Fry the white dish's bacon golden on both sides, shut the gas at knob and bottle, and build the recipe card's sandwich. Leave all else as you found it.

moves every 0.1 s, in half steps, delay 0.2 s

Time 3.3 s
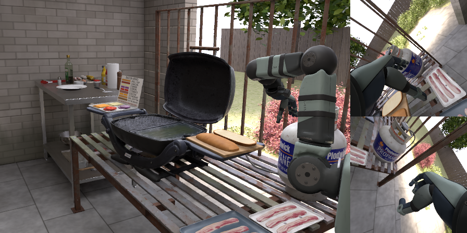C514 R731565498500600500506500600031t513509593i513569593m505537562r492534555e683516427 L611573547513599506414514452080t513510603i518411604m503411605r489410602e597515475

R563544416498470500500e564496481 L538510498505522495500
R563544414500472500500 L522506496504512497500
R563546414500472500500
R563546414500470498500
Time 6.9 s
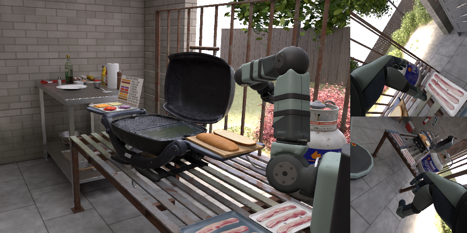C514 R757600431500600500436500577032t513509591i513570591m505537563r492534556e720535393 L599575546516598506407517466080t513510603i518411604m503411605r489410602e576515478

B473543492
B471546492
B469548492
B468551491
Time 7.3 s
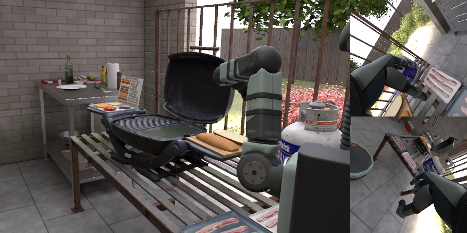C514 R737600427500600500438500579032t513509591i513570591m505537563r492534556e697535390 L582575545517598506407517468080t513510603i518411604m503411605r489410602e556515478

B466554490
B465556490
B464558490
B463560490
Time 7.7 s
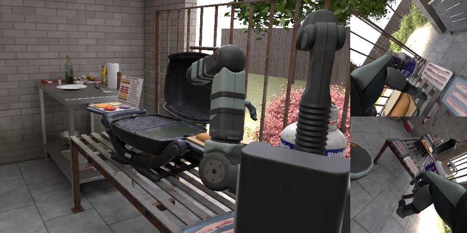C514 R706600422500600500441500581032t513509591i513570591m505537563r492534556e669535386 L555575545517598505406517471080t513510603i518411604m503411605r489410602e530515479

B462561489
B461561489
B461562489
B461563489
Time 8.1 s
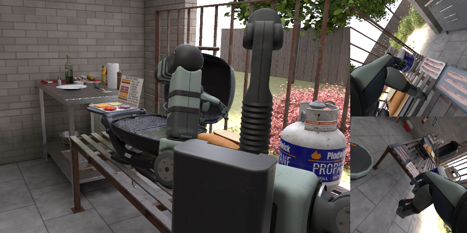C514 R675600418500600500443500582032t513509591i513570591m505537563r492534556e637535384 L528575546517598505405517475080t513510603i518411604m503411605r489410602e501515480

B461563489
B461563489
B461562490
B461562489
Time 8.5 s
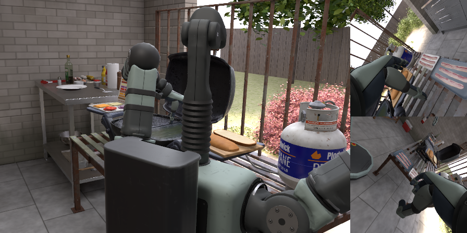C514 R646600416500600500446500584032t513509591i513570591m505537563r492534556e604535382 L503575547517598504404518477080t513510603i518411604m503411605r489410602e471515483

B462560489
B463559490
B464557491
B466555490
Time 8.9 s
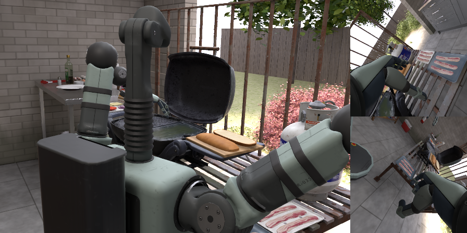C514 R615600413500600500449500586032t513509591i513570591m505537563r492534556e571535381 L476575550517598504404518480080t513510603i518411604m503411605r489410602e442515486

B467553490
B469550491
B470547492
B472545492
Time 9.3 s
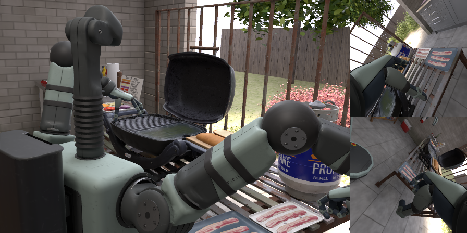C514 R587600412500600500451500587032t513509591i513570591m505537563r492534556e543535381 L453575553517598503403518483080t513510603i518411604m503411605r489410602e417515491

B474541493
B476538494
B478534494
B481531494
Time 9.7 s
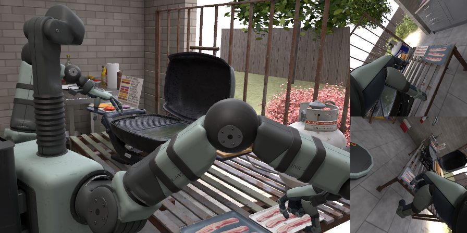C514 R566600412500600500453500588032t513509591i513570591m505537563r492534556e520535382 L434575556517598503403518485080t513510603i518411604m503411605r489410602e397515494

B483527495
B485523496
B488518497
B491514498
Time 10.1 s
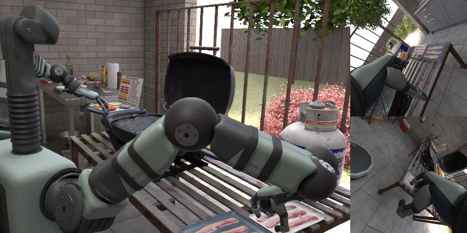C514 R550600412500600500454500589032t513509591i513570591m505537563r492534556e505535383 L421575558517598502402518487080t513510603i518411604m503411605r489410602e384515497

B494510498
B497506499
hold
B504500501
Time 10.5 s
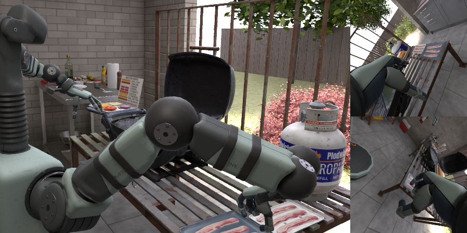C514 R546600413500600500455500589032t513509591i513570591m505537563r492534556e500535383 L417575559517598502402518487080t513510603i518411604m503411605r489410602e379515498

B509501501
B515503501
B520504502
B525505503
